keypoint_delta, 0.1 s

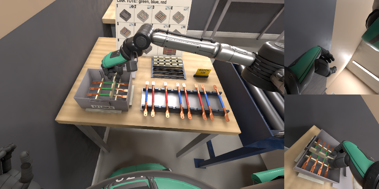R -110 369 352, -7 100 6, -99 -8 12, 0, tips 15 39 124, 17 55 125, 7 44 63, -9 41 57, -21 39 53. L -269 289 47, 33 -61 71, 89 46 -2, 21, tips 15 -29 124, 21 -64 126, 4 -65 125, -12 -65 122, -28 -67 110. Base. Head -10 49. Camera 481, 1 81 59, 100 -1 0

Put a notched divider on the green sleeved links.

R500506500501501498501501498t501509497i502490496m500500500r500500499l500501500 L500500500t500500500l500500500 B500500500
